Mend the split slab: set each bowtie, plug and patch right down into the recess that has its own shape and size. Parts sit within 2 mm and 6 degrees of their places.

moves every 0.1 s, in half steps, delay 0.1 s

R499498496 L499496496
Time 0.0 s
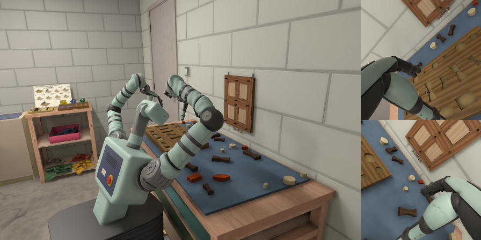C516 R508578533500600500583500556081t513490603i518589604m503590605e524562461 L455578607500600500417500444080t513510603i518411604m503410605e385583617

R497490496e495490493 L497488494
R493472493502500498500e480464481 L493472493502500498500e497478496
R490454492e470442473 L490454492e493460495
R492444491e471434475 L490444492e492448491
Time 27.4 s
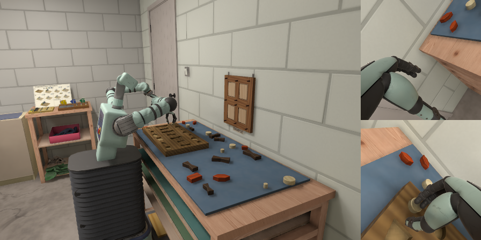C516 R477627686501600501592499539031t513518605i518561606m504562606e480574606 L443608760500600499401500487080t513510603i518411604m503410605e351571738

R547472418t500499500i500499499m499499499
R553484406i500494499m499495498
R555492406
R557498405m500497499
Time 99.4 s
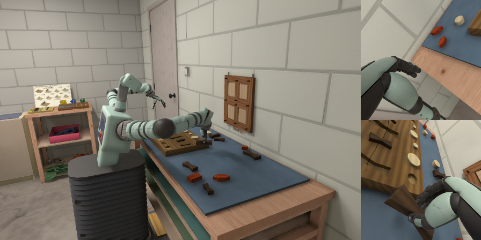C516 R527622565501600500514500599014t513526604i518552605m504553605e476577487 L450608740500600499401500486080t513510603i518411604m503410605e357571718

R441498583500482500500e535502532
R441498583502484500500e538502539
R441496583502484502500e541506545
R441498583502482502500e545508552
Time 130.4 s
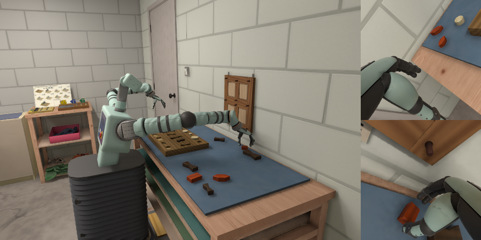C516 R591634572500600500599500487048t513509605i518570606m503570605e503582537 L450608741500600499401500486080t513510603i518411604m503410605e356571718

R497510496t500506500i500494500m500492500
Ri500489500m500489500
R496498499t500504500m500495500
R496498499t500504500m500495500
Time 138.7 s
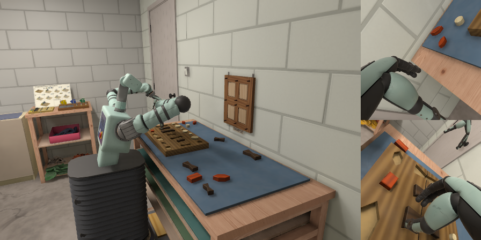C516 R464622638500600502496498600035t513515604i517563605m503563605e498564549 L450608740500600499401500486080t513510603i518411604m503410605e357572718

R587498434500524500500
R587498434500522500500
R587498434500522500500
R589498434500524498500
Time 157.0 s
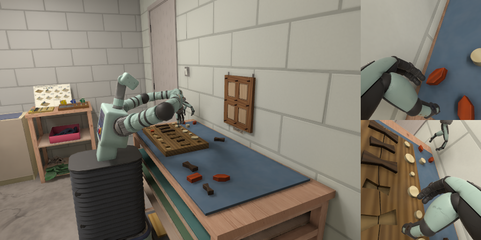C516 R496610611501600499532500595050t513508604i517570606m504571605e474566516 L516622722499600499403499525044t513491605i518435605m504434605e421585729

R548494411498524498500 L539532480502506498500t500499500i500497500m500498500
R548492411498526498500 L518526490502504498500
R548494413498526498500 L506512497m500499500
R548494413498524498500 L498502502
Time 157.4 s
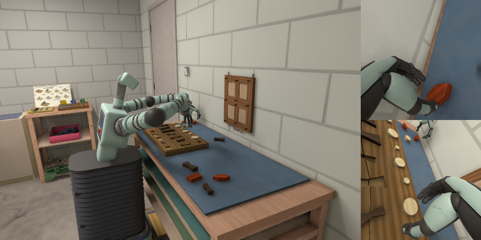C516 R507609590501600498550501587050t513508604i517570606m504571605e463569505 L526629717499600500405499531041t513488605i518435605m504434605e432590720

R548494411498524498500
R548492411500524500500 L496498501
R548492411500524500500
R546494414498526498500e486512490
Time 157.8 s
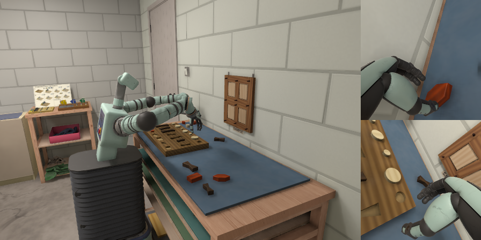C516 R518608570501600498565501576050t513508604i517570606m504571605e454572499 L527630717500600500405500531041t513488605i518434605m504434605e432591720

R544494420498524498500
R539492429498520498500
R529494448498512498500
R516496466498506498500
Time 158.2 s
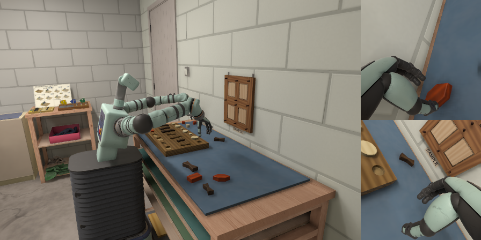C516 R528608552501600497577501563050t513508604i517570606m504571605e450573496 L527630717500600500405500530041t513488605i518434605m504434605e432591720

R505494485
R500496498
hold
hold
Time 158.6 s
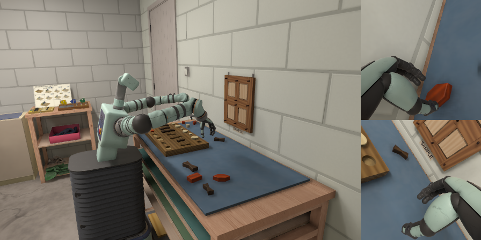C516 R531607547501600496579501561050t513508604i517570606m504571605e450573496 L527630717500600500405500531041t513488605i518434605m504434605e432591720

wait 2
R496496503 L494496501
R495496505 L492498502
hold
R496496503
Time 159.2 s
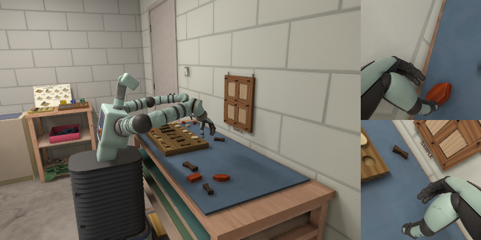C516 R531607548501600496579501561050t513508604i517570606m504571605e450573496 L526630717500600500405500531041t513488605i518434605m504434605e432591721

hold
hold
R498496500 L496508501498500500500
L496518501t500498500i500502500m500502500
L496524499t500494500i500503500
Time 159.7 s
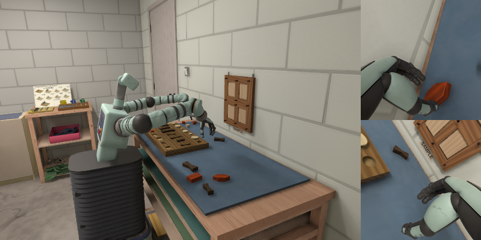C516 R531607548501600496579501561050t513508604i517570606m504571605e450573496 L526631717500600500405500531041t513488605i518434605m504434605e432592721

L494524499t500498500i500502500
L496514501t500494500i500506500m500507500
L496506501t500495500m500510500
Li500505500m500505500
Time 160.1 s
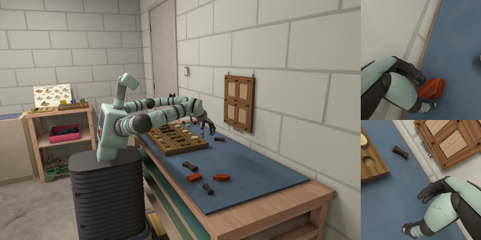C516 R531607548501600496579501561050t513508604i517570606m504571605e450573496 L526636717500600499405500531034t513484605i518437605m504437605e432594721

Lt500495500i500505500m500505500
Lt500497499i500502499m500501499
Lt500490497i500506498m500504498
Lt501482495i500510497m500506498
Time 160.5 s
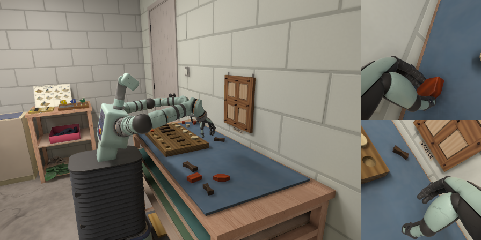C516 R531607548501600496579501561050t513508604i517570606m504571605e450573496 L526637717500600500405500531025t513480605i518443605m504443605e431595721

Lt502480494i500512497m500507498
L496494501m500508498
L494476501e503484495
L490454500500496500500i499512496
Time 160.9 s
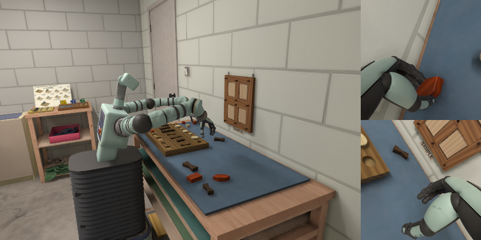C516 R531607548501600496579501561050t513508604i517570606m504571605e450573496 L526636717500600500405500531022t513478604i518444605m503443605e431595721

L470436504500484500500t501481494
L447432508500472500500
L421450513500466500500
L405472514498464500500
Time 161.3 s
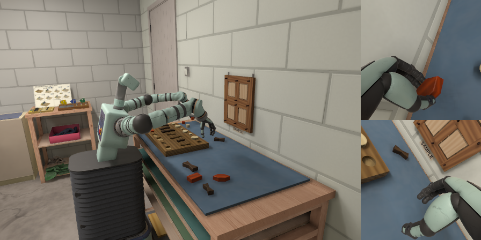C516 R531607548501600496579501561050t513508604i517570606m504571605e450573496 L520625718500600500402500519022t513479604i517444605m503444605e424585727

L401488515498464500500
L399496515498464500500
L399498515498466500500
L401498515498466502500
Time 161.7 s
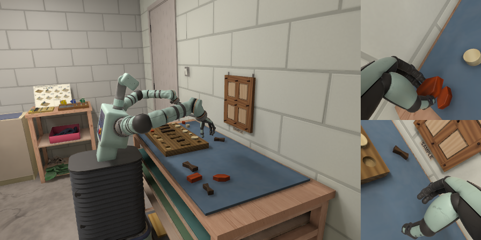C516 R531607548501600496579501561050t513508604i517570606m504571605e450573496 L499621721501600499400501491022t513479604i517444605m503444605e403578738

L399498515500464502500
L401498515500464502500
L409498514498468502500
L419498512498472502500
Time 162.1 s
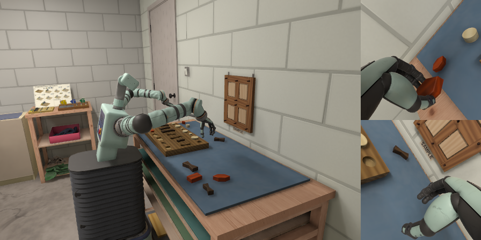C516 R531607548501600496579501561050t513508604i517570606m504571605e450573496 L478621725501600500406501465022t513479604i517444605m503444605e384574742

L439498510500480502500
L461498508
L480498504
hold
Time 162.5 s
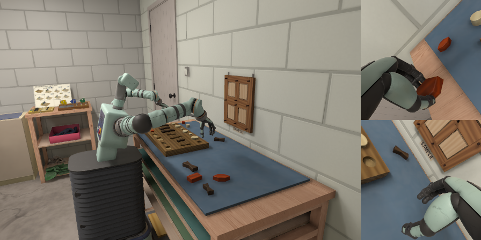C516 R531607548501600496579501561050t513508604i517570606m504571605e451573496 L464622727501600500412501452022t513479604i517444605m503444605e373573742

L498496500498498500500
hold
L498496500500500500500
hold
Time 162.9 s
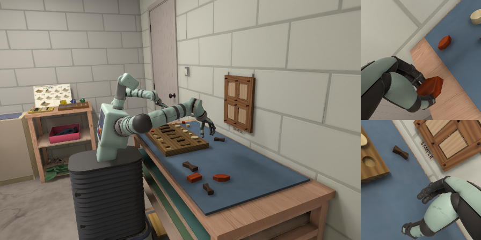C516 R531607548501600496579501561050t513508604i517570606m504571605e451573496 L463622727500600499413500451022t513479604i517444605m503444605e372573742

B495496500
B486488500
B477480500
B469473500
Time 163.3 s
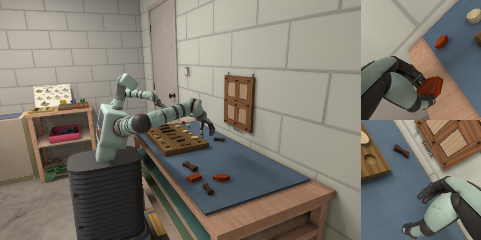C516 R529607545501600495579502561050t513508604i517570606m504571605e449573493 L462623724500600498413499451022t513479604i517444605m503444605e370573739

B462467500
B457463500
B454460500
B453459500
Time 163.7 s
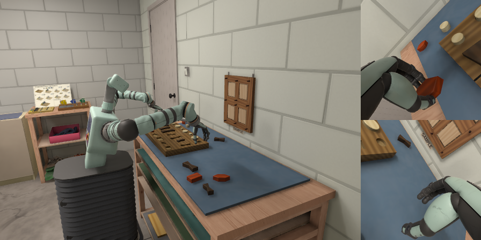C516 R518607522501600496579501561050t513508604i517570606m504571605e439573474 L451621702500600499413500451022t513479604i517444605m503444605e361573720

B454460500
B457463500
B461466500
B468472500
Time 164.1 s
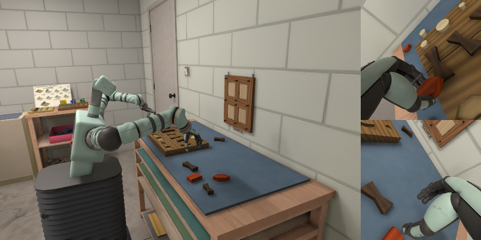C516 R506607498501600497579501561050t513508604i517570606m504571605e428573450 L439621677500600499413500451022t513479604i517444605m503444605e349573696

B476479501
B485487500
B494495500
hold
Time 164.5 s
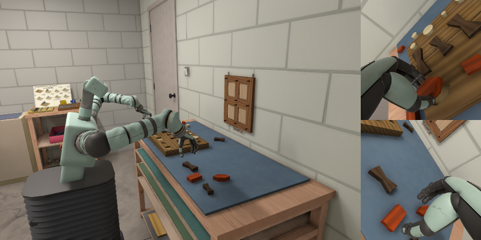C516 R501607487501600497579501561050t513508604i517570606m504571605e422573437 L434621666500600499413500451022t513479604i517444605m503444605e343573682

hold
hold
hold
R495496495 L497502494
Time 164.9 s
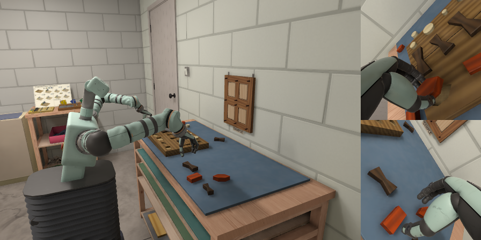C516 R501607488501600496579502561050t513508604i517570606m504571605e421573437 L434622668500600499413500451022t513479604i517444605m503444605e342573682

L502514498
L502516500t500481494i500511497m501508497
L500512500
L498506500502500500500
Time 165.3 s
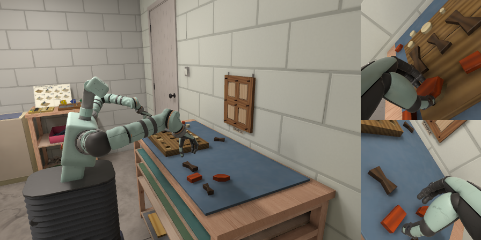C516 R501607488501600496579501561050t513508604i517570606m504571605e421573437 L434625667500600499413500451022t513479604i518444605m504444605e343574682

hold
hold
hold
hold
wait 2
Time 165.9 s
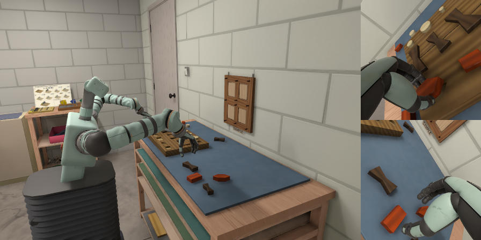C516 R501607488501600496579501561050t513508604i517570606m504571605e421573437 L434625667500600500413500451022t512478604i518444605m504444605e343574682

L500498500
hold
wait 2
L496502501502500500500
L494508501t502481494
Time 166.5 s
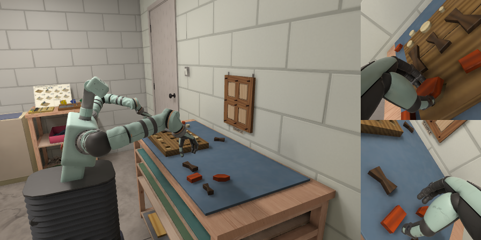C516 R501607488501600496579501561050t513508604i517570606m504571605e421573437 L435626667500600500413500451022t512478604i518444605m504444605e344574682

L496508501502502502500
L498508500
L498508500500500500500
L496508501
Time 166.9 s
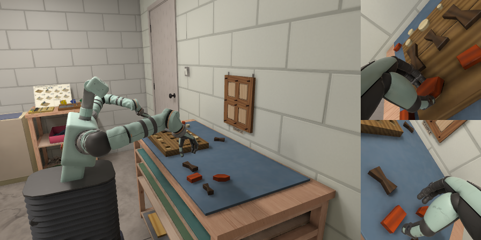C516 R501607488501600496579501561050t513508604i517570606m504571605e421573437 L434628667500600501412500452022t513479604i518444605m504444605e344575683

L498508500
L498508500
hold
hold
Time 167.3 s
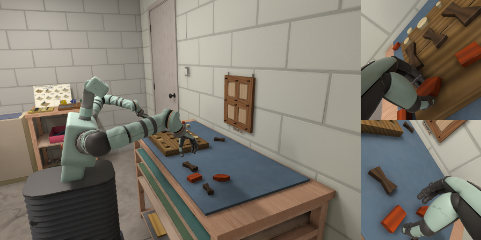C516 R501607488501600496579501561050t513508604i517570606m504571605e421573437 L434630667500600501412501452022t513479604i518444605m504444605e344575683

hold
Lt501490498i499506499m500504499
L498498502t500499500i500500501m500501500
L498494502t500501500i500499500m500499500
L498490500t500501500i500498500m500498500
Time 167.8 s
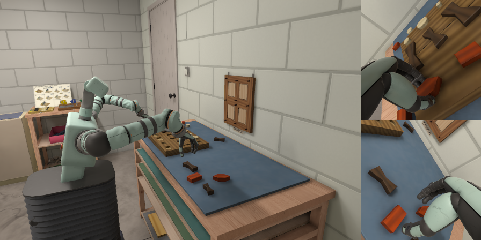C516 R501607488501600496579501561050t513508604i517570606m504571605e421573437 L434629667500600501412500452023t513479604i518443605m504443605e344575683

L496480499t500501499i500498499m500498499
L493474497t500499500i500500499m500500499
L484478489498500498500t500499500i500501500
L476486482
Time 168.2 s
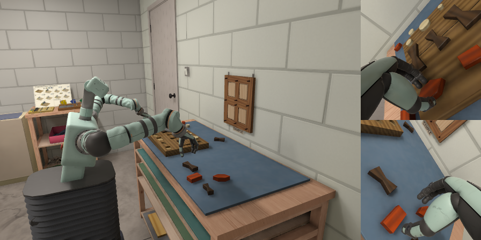C516 R501607488501600496579501561050t513508604i517570606m504571605e421573437 L434626667500600501412500452027t513481604i518442605m504442605e343574682

L481494487498500500500m500500501
L491500494i500499500
L496506499i500499500
L498510500
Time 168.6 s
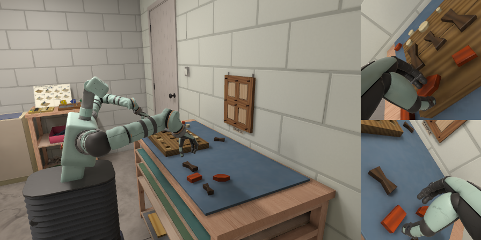C516 R501607488501600496579501561050t513508604i517570606m504571605e421573437 L430625665500600500412500452025t513480604i518442605m504442605e340574682

L498512500
L498514500
L498516500m499499500
L498520500
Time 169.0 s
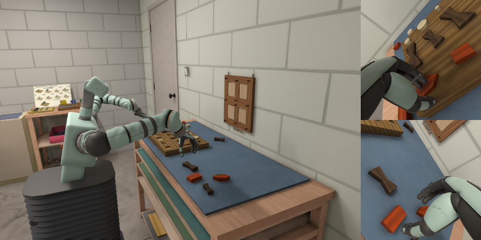C516 R501607488501600496579501561050t513508604i517570606m504571605e421573437 L430627665501600500412501452025t513480604i518442605m504443605e341574682

L498522502i500499501
L496524503
L496526503m500497501
Li501498502
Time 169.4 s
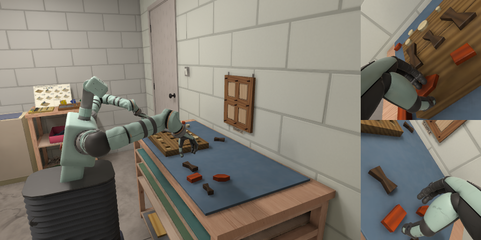C516 R501607487501600496579501561050t513508604i517570606m504571605e422573437 L431627665502600501413502452024t513480604i517443604m503443604e341574682

Li501497502m500496502
hold
Li501496502
L496520503t500503500i501492502m500492502
L495498505497502507500t500508500i501484502m500485502
L493476516499504506500t500514500i501476500m500478501
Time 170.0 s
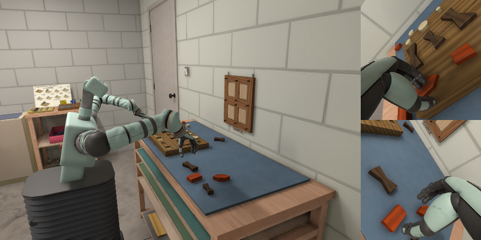C516 R501608488501600496579501561050t513508604i517570606m504571605e422573437 L431627665503600501413503452025t513481604i518443605m504442605e340575682

L488468543500512502500t500515500i500473498m500476499
L478470567500522500500i499491499m500491499
L472484579500526500500i499502500m500501499
L473498581500524500500m500506500
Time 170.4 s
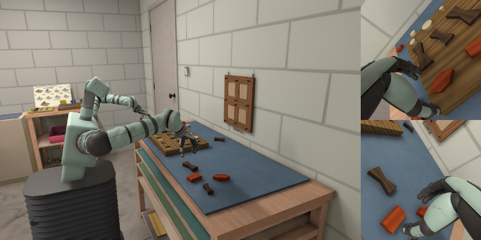C516 R502607488501600496579501561050t513508604i517570606m504571605e421573437 L429623674500600500408500460066t513496605i518417605m503418605e333574681

L480518567500522500500i500504500
L489532547500520500500
L495530525502512500500
L496524509502504502500
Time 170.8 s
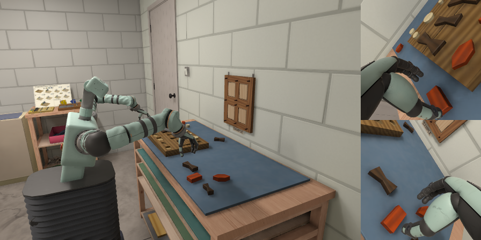C516 R501607488501600496579501561050t513508604i517570606m504571605e421573437 L425626688501600499403500477062t513498604i518423605m503423605e328574680

hold
hold
L498498498
hold
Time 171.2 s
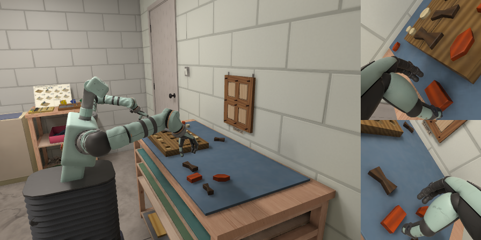C516 R501607488501600496579501561050t513508604i517570606m504571605e421573437 L424629689500600500402500478062t513498604i518423605m503423605e328575680

hold
hold
L498512498
L498524498500500498500t500498500i500502500m500502500
L498526498t500494500i500504500
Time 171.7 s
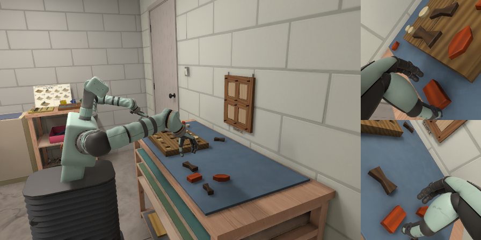C516 R501607488501600496579501561050t513508604i517570606m504571605e421573437 L424632689500600500402500478062t513498604i518424605m503424605e328575680

L498524498t500498500i500502500m500502500
L498516498t500494500i500506500m500507500
L500506498m500510500
L500502500t500495500i500505500m500505500
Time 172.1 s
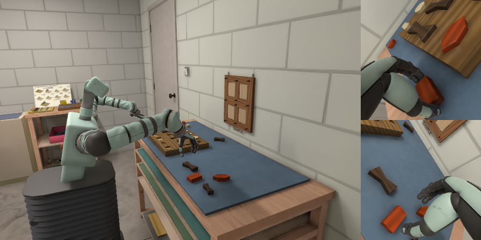C516 R501607488501600496579501561050t513508604i517570606m504571605e421573437 L424636689501600500402500478052t513493604i518429605m504429605e329576681

Lt500496500i500505500m500505500
Lt500499500i500501500m500501500
Lt500492499i500504499m500503499
Lt501484498i500509499m500506499
Lt501479496i500512498m500507498
L498494498t501481497
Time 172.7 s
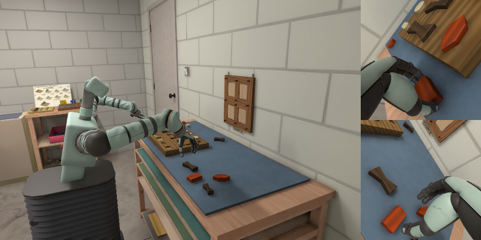C516 R501607488501600496579501561050t513508604i517570606m504571605e421573437 L424637689500600500402500478043t513489604i518433605m504433605e329576681

L498474498t501479496i499514498m500510498
L499452496500502500500
L506436480500510500500
L515430460500518500500i500513498m500509498
